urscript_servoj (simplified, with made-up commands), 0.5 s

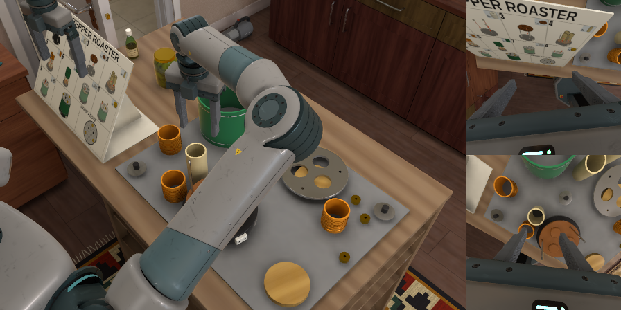R joints 124 18 -110 93 -57 82 56, 583 -45 244, -1 0 -100, 18 -98 0, 73. L joints -28 136 37 101 128 -83 34, 543 361 297, 0 0 -100, 0 -100 0, 128. Torso joints 652. Base. Camera -57 -558 1056, 56 36 -75, 54 -84 -1
right: servoj([2.1725, 0.3144, -1.9238, 1.6214, -1.0034, 1.4262, 0.9747])
right: rq_move(109)
left: servoj([-0.4902, 2.3684, 0.6434, 1.7585, 2.2427, -1.4441, 0.5910])
left: rq_move(0)
set_torso([0.652])
set_base([0.000, 0.000, 0.0000])

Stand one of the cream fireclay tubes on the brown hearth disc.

right: servoj([2.0570, 0.2472, -1.9724, 1.6312, -1.1055, 1.2984, 1.0544])
left: servoj([-0.4886, 2.3677, 0.6436, 1.7606, 2.2431, -1.4440, 0.5922])
set_base([0.000, 0.000, 0.0005])
